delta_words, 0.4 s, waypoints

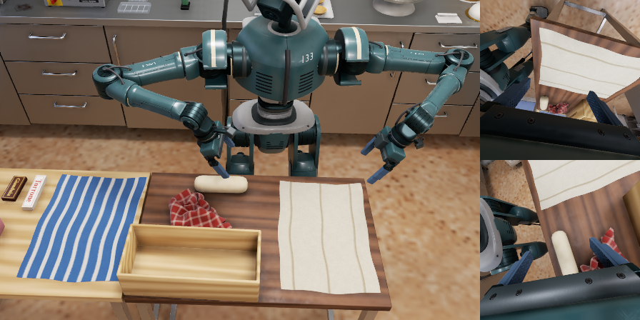R -31 998 970, 44 90 7, -13 13 -98, 110. L 400 990 940, -47 88 1, -3 0 -100, 110. Base. Camera 1171, 1 72 70, 100 -1 0

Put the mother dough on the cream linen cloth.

R left 26 down 12 near 10 tipnear 7 ccw 7 tipleft 11 L right 0 B500500500
